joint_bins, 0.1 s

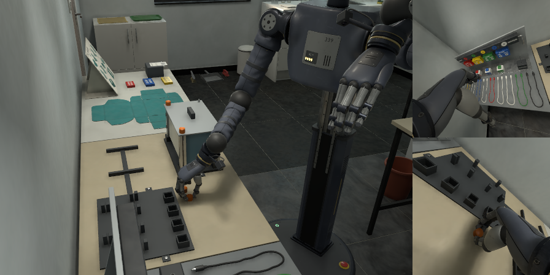R joints 18 12 -31 78 -13 -68 62, 564 -192 818, 0 0 -100, 88 -48 0, 15, tips 15 30 124, 23 61 126, 7 60 125, -10 40 60, -21 40 54. L joints 99 58 -72 92 75 -84 33, 599 330 1325, 0 0 -100, -100 0 0, 96, tips 15 12 123, 21 -106 124, 4 -106 125, -13 -107 122, -28 -104 102. Torso joints 849. Base. Camera 1279 595 1638, -63 -62 -48, -70 71 1

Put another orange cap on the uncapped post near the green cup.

128 129 129 132 129 124 126 0 128 128 128 128 128 128 128 128 128 128 128 128 128 128 128 128 128 128 128 128 128 128 255 128 128 128 128 128 128 128 128 128 128 128 128 128 128 128 128 128 128 128
